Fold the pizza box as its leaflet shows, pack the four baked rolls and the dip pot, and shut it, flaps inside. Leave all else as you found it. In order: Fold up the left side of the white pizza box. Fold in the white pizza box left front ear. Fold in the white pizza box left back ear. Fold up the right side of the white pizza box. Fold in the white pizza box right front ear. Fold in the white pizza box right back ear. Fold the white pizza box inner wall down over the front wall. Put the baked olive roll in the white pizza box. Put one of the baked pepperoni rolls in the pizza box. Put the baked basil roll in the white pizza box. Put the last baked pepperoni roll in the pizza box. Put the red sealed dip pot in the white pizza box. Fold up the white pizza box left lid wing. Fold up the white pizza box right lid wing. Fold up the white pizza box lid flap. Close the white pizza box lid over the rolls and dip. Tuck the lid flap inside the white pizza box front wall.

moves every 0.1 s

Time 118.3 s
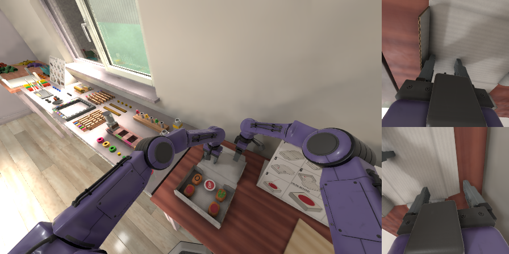C542 R572659363497600496559506581085e584560296 L531665359500600501582500442050e475575307

hold
hold
hold
hold
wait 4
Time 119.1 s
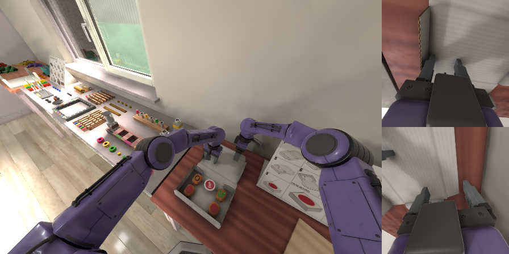C542 R572659364496600496558506581085e584560296 L531665359500600501582500442050e475575307

R499508501 L502512497
R498514501 L502513497
R498519501
R499518502500499499500 L502514497
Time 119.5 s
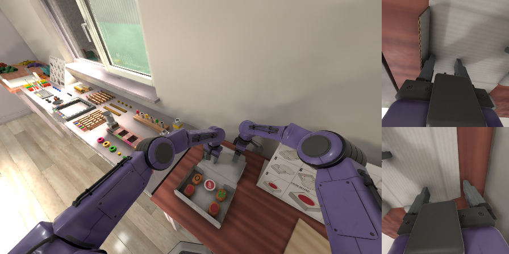C542 R571663364497600496558506581085e583562297 L531665359500600501582500442050e475575307

R499514501
R498509500
R496505496e504499499
R494505492e504495498
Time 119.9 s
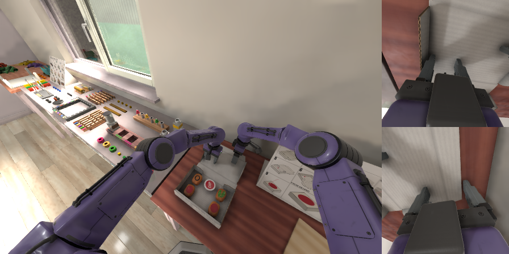C542 R570665363498600497558504582085e582564297 L531665359500600501582500442050e475576307

R493504491
R495503493
R495501495
R495498496
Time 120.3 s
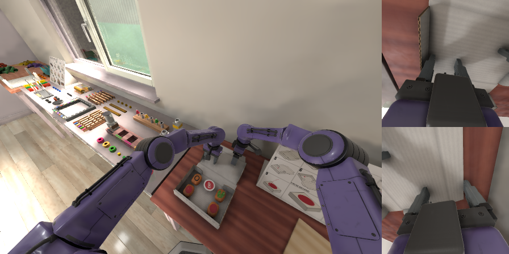C542 R569665362499600497558503581086e583561296 L530665359500600501581500441050e475575307

R494494496497499503500
R494491496496499503500
R492489494496499503500
R491488493496499503500
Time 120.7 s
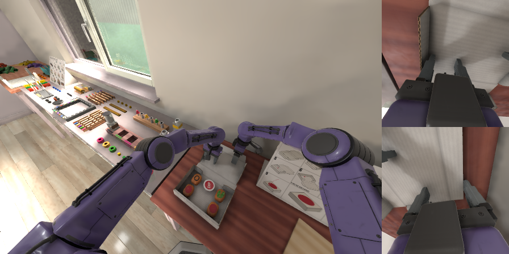C542 R569661361497600496559505581086e583560296 L530665359500600500581500441050e475575307

R489488490
R488490488
R487494486
R486499485
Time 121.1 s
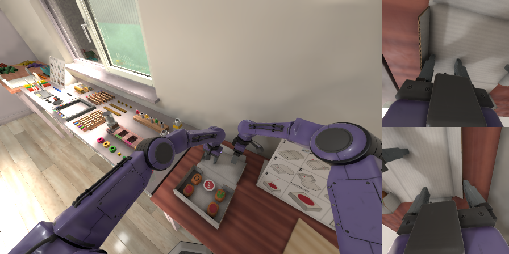C542 R567656358497600496559505581086e584554294 L531665359500600501581500441050e475576307

R486504484
R485508484
R486513484
R487517486
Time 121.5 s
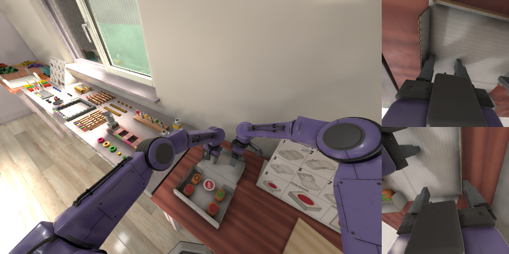C542 R563655354498600497559504581085e583549293 L531665359500600501581501441050e475576308

R490520490
R493521494
R498517500 L502514499
R503512507
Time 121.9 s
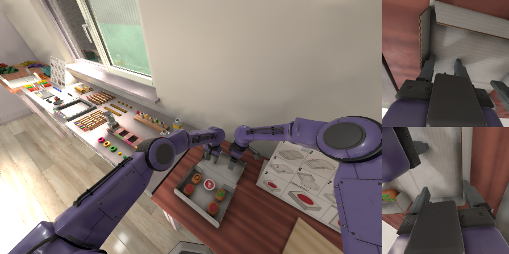C542 R561657350497600496558505581084e583548294 L531665360501600502581501442049e476576309

R509508517
R514507524
R514509524
R510513518
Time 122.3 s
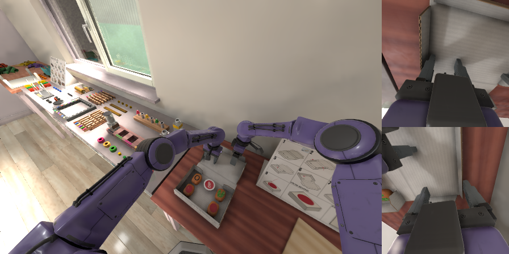C542 R565655356497600496558505581085e584551294 L531665359500600501581501442049e475576308

hold
hold
hold
R496510499
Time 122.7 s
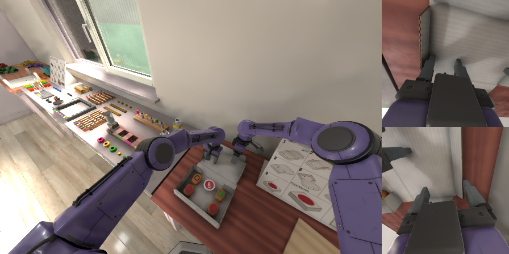C542 R566656358497600496558505581086e584553294 L531665359500600501581500442049e475576308

hold
R496509499
R498503500 L501513499
R500497501496500503500 L501511499
